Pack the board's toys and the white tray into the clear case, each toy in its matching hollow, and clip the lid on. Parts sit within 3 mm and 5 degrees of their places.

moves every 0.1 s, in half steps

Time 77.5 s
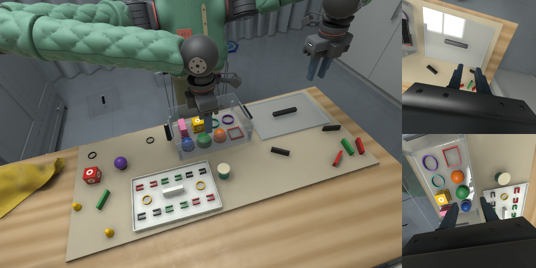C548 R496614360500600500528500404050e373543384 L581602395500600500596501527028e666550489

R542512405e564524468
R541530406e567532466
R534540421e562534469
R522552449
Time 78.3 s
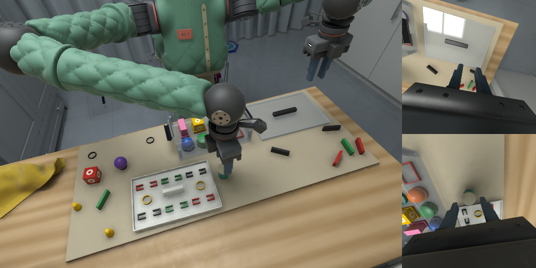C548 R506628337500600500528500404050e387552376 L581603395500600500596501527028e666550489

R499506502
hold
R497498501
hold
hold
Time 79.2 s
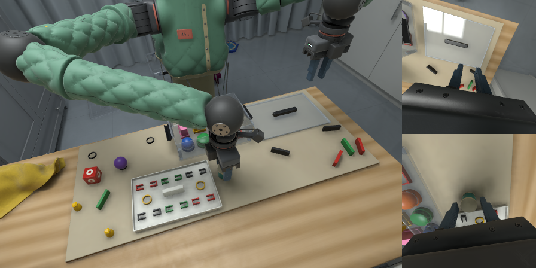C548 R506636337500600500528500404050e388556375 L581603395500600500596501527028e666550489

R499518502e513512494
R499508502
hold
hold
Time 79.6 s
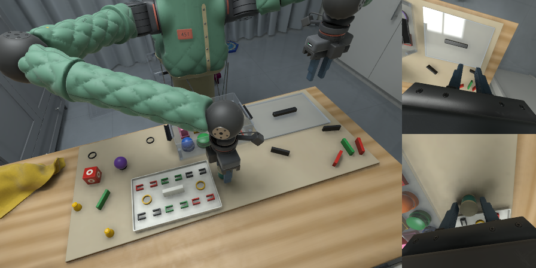C548 R506639337500600500528500404050e388557374 L581603395500600500596501527028e666550489

R497498501500500500478
hold
hold
hold
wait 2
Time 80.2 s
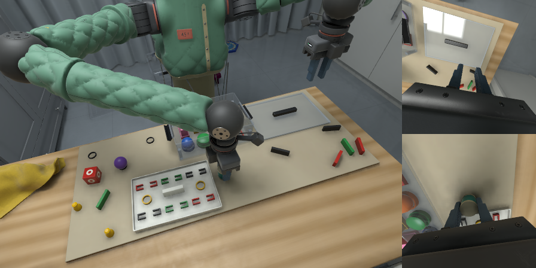C548 R506639337500600500528500404035e388557374 L581603395500600500596501527028e666550489

R497468503
R495438507
R496414518
R496410535e495460513
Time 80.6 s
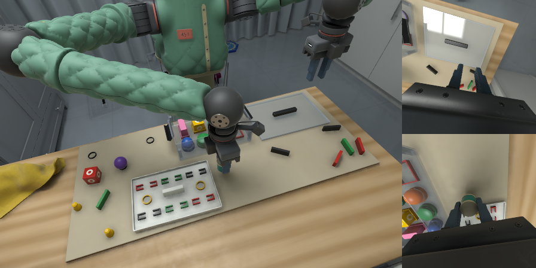C548 R506628338500600500528500404035e387552376 L581603395500600500596501527028e666550489

R493416557
R490434577500500500500
R487456591
R487472602e481482512
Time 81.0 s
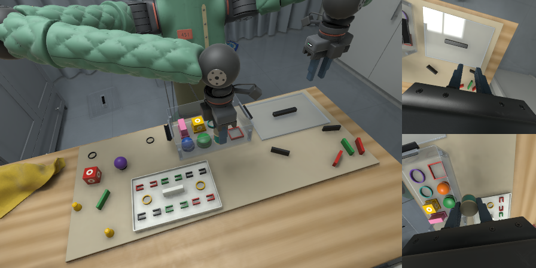C548 R505615351500600499528499404035e381543380 L581603395499600500596501527028e666550489

R486488605e486484510
R488494606e488488509
R486510605e492498504
R487528597e496508499
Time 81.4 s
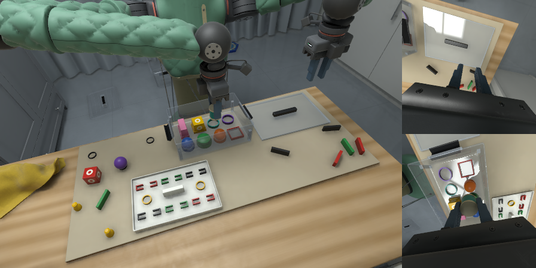C548 R502614376500600499528499404035e377539383 L581603395499600500596501527028e666550489

R489550579e503520491
R493566557e510530484
R494562534e512532483
R497550516e512530485
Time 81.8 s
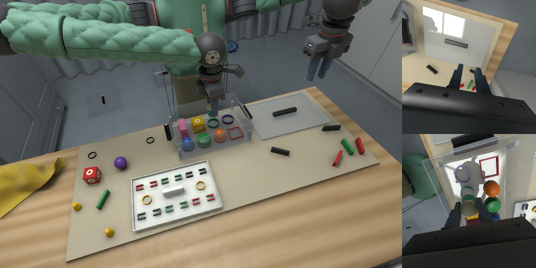C548 R501626389500600500528500404035e378543382 L581603395500600500596501527028e666550489

R497536508
R499524504
R499514502
R497510501
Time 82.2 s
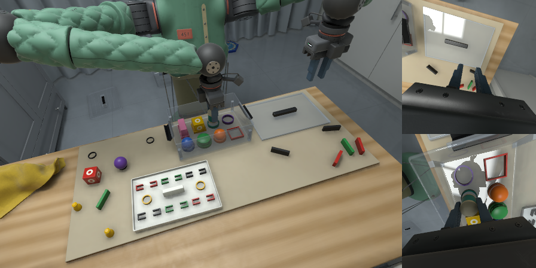C548 R500633390500600500528500404035e379546380 L581603395500600500596501527028e666550489

R497506501
R497502501
R499500502
R499500502
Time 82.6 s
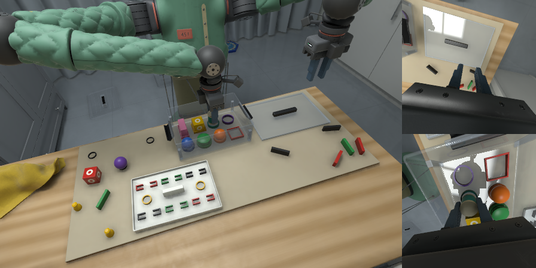C548 R500634390500600500528500404035e379547380 L581603395500600500596501527028e666550489

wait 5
R497498501
hold
R498500499
R498502499
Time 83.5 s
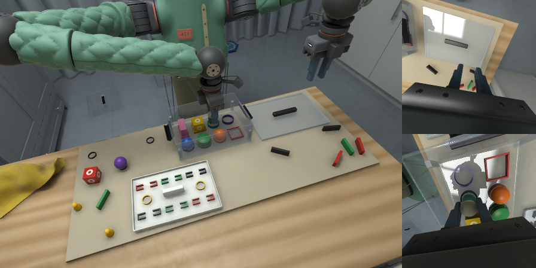C548 R500635390500600500528500404035e379547380 L581603395500600500596501527028e666550489

R497504501
R497506501
R497508501
R499508502
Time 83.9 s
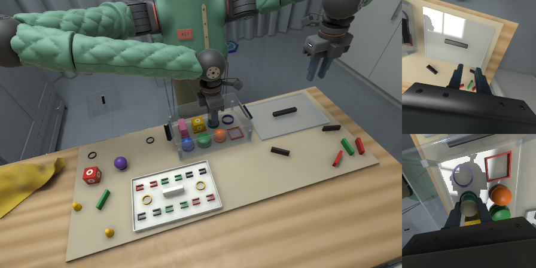C548 R500637390500600500528500404035e379549379 L581603395500600500596501527028e666550489

R499508502
R497506501
R497502503
hold
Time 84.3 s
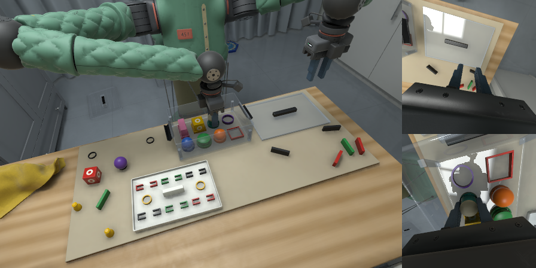C548 R500638390500600500528500404035e379550379 L581603395500600500596501527028e666550489

hold
hold
R497498501500500500510
R497498501500500500508
hold
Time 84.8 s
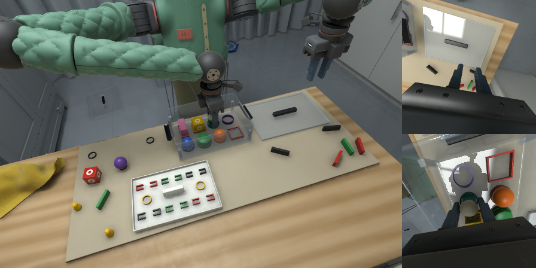C548 R500638390500600500528500404043e379550379 L581603395500600500596501527028e666550489

hold
R499482502500496500500
R499454502500490500500e498482506
R492428497500482500511e485472514
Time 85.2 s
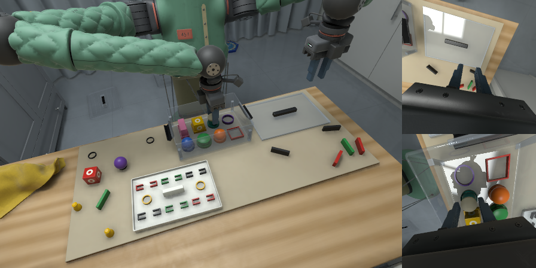C548 R500632390500600500533500406043e379547380 L581603395500600500596501527028e666550489

R482410491500472500500e476472519
R465412484500464500500e456482523
R444430472500462500500e438496527
R425454461500462500500e424514528
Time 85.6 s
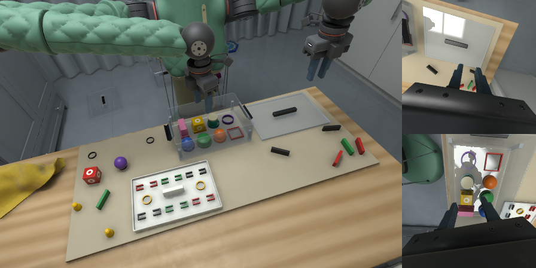C548 R491616385500600500557500418054e368542386 L581603395499600500596501527028e666550489

R414478455500462500500e420528529
R412498454500462500500e422536530
R412510454500462500500e428542530
R413512452500462500500e432540531
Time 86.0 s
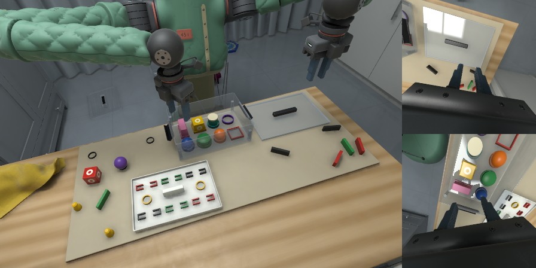C548 R475615376500600500576500435054e350549394 L581603395500600500596501527028e666550489

R411514452500462500500e433540534
R408514453499462502500e437540535
R408512453497462501500e441538536
R411512452498462499500e447534536
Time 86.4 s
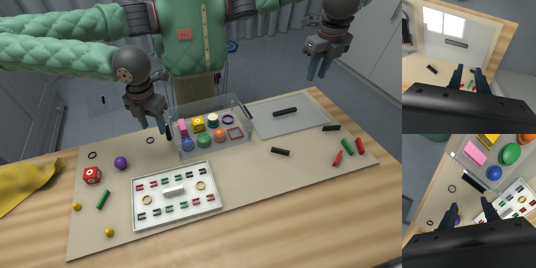C548 R453619363501600500593499462054e335557403 L581602395500600500596501527028e666550489

R410514454500462500500e451532536
R410516454499462502500e456534533
R411516452499460502500e462532531
R422518458500464500500e469524527
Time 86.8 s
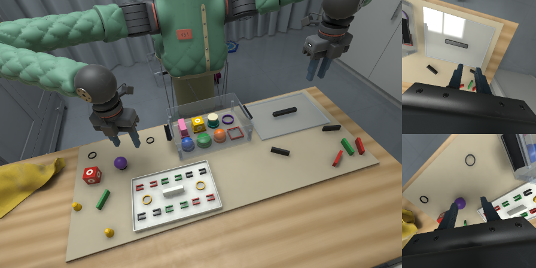C548 R433623353500600500600500491054e323563412 L581603395500600500596500527028e666550489

R435520467500472500500
R457520478497482501500
R480520491
R494516498
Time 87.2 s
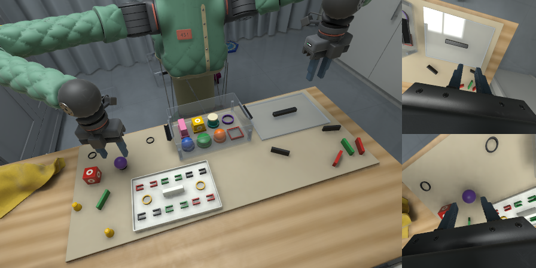C548 R426628349500600500600500502054e319567416 L580602395500600500596500527028e666550489

R500510500500500500500
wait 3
R499498502
hold
R501498503
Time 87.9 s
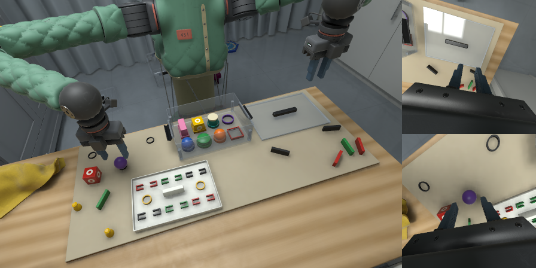C548 R425629348500600500600500502054e319568416 L581602395500600500596500527028e666550489

hold
hold
hold
R502520501
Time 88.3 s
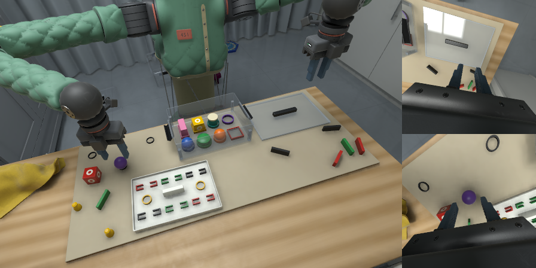C548 R426630348500600500600500502054e319568416 L581602395500600500596500527028e666550489

R500540500
R499542502
R499528502
R499518502
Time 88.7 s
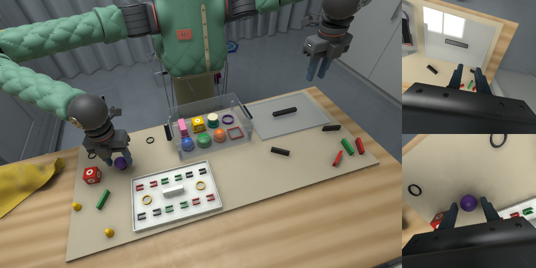C548 R426638348500600500600500502054e319571415 L581603395500600500596500527028e666550489

R499510502
Re507498492
hold
hold
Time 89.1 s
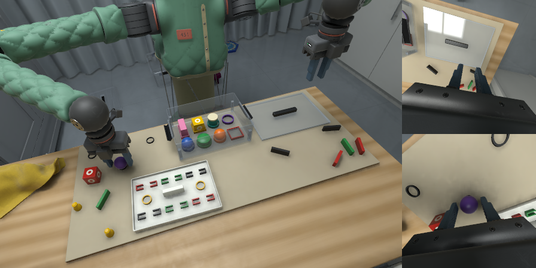C548 R426639348500600500600500502054e319571415 L581602395500600500596500527028e666550489

R501496503500500500479
hold
hold
hold
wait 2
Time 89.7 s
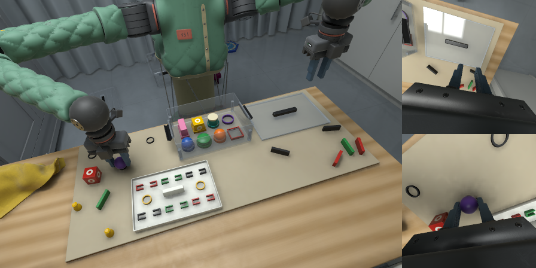C548 R426639348500600500600500502038e319571415 L581603395500600500596500527028e666550489

R501468503500494500500
R505436504500486500500
R518414510500476500500e514470490
R533408520500468500500e523462483
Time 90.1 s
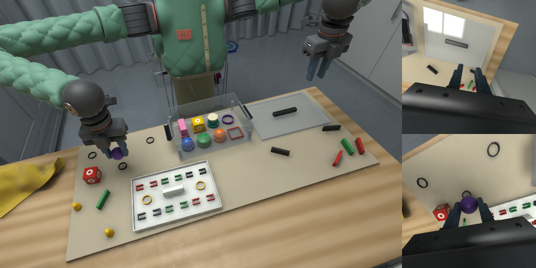C548 R427628349500600500599500512038e320567415 L580602395500600500596500527028e666550489

R557418531500464500500e533462471
R576438542500462500500
R587464548500462500500
R593484550500464500500
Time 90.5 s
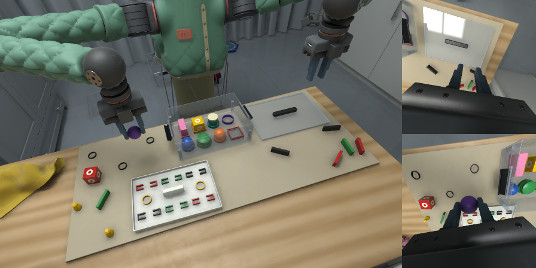C548 R446615359500600500590500543038e327560409 L581603395500600500596500527028e666550489

R597494551500464500500e569478444
R597496551500464500500e571478444
R596496553500462500500e575486444
R594498552500462500500e579490445
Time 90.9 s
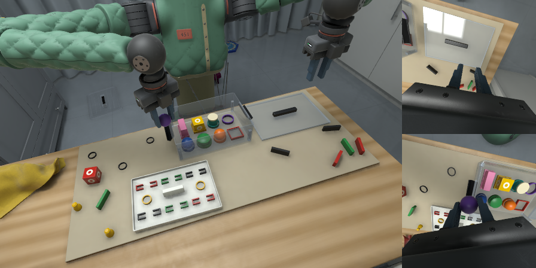C548 R467614369499600500575501566038e342555397 L581603395500600500596500527028e666550489

R596498553501462498500e584486447
R598498554501462498500
R596498553501464498500
R594500552500464500500e593494452
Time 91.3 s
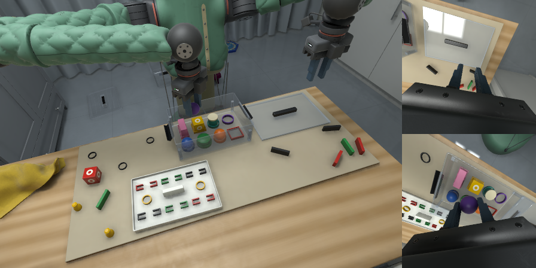C548 R488615381500600500553500585038e360552386 L581603395500600500596501527028e666550489

R594502552500462500500e601494455
R591510549500464500500e598502458
R583534546501466498500e594518461
R573554540501470498500e589534464
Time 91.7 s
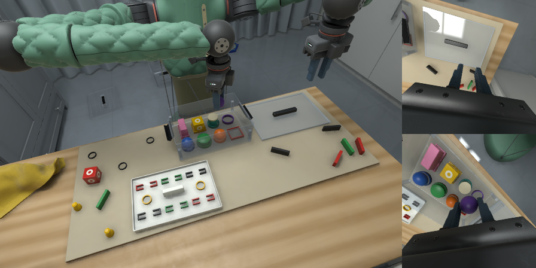C548 R508620391500600500529500596038e381551378 L581603395500600500596501527028e666550489

R548566527501482498500e563542471
R524564515e536540481
R507554509
R502540505
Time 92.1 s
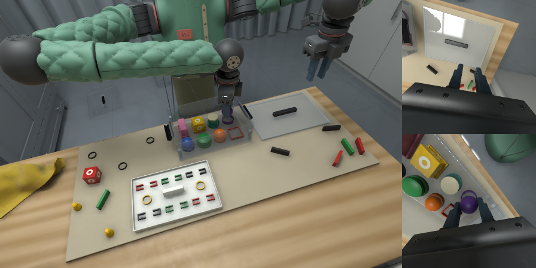C548 R514633394500600500524500597038e391558373 L581603395500600500596500527028e665550489

R499526502
R498516499
R497510501
R497508501
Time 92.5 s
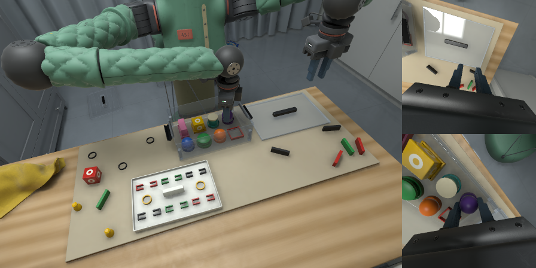C548 R514637394500600500524500597038e391561373 L581603395500600500596501527028e666550489

R497504501
R497502501
hold
hold
R497498501500500500510
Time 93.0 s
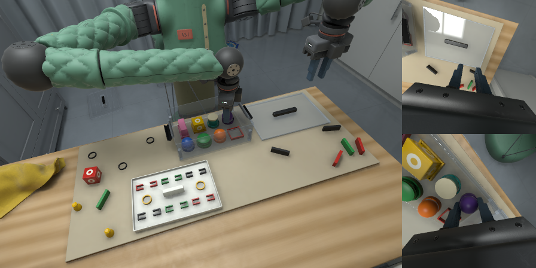C548 R514638394500600500524500597038e391562373 L581603395500600500596501527028e666550489

R497498501500500500508
hold
hold
R499492502
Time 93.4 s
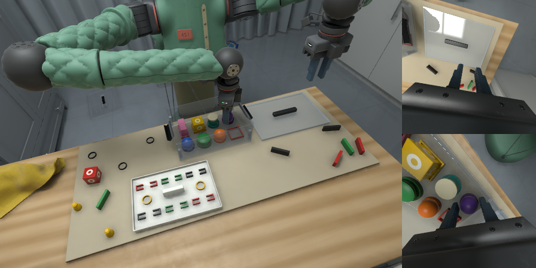C548 R514638394500600500524500597048e391562373 L581603395500600500596501527028e666550489

R499466502
R496436501500500500504e497468508
R483412494e482456515
R469404487500502500500e464460519
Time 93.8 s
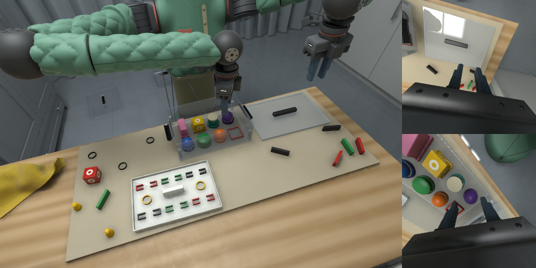C548 R512624393500600500524500597052e389555375 L581603395499600500596501527028e666550489

R444418474500506500500e436474524
R418440461500514500500e417488530
R404470453500524500500e408504533
R402494453500530500500e410516534
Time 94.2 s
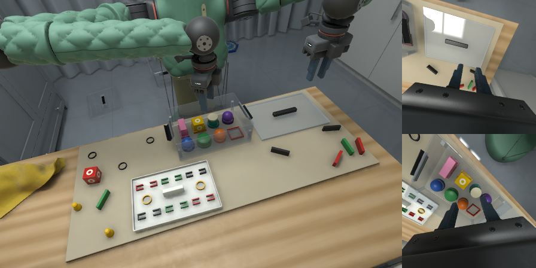C548 R494614384500600500537500593052e371551382 L581602395500600500596501527028e665550489

R401504450500532500500e411522536
R400508448499534502500e412524539
R399510450499536502500e418524541
R401510450500534500500e423524543
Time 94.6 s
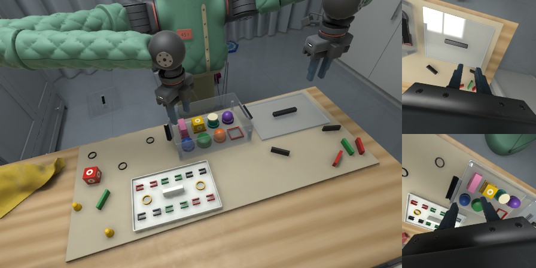C548 R473616373500600500560500580052e350555391 L581603395499600500596501527028e666550489

R399508450500534500500e425526545
R397510449500534500500e431528546
R399510450499534502500e438526544
R399510450499536502500e440526544
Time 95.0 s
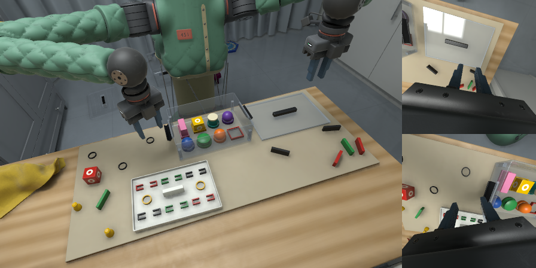C548 R453618362500600500576500565052e334560403 L581603395500600500596501527028e666550489

R401510450500534500500e447526543
R401508450498534499500e451520544
R399508450497534501500
R399510450499534502500
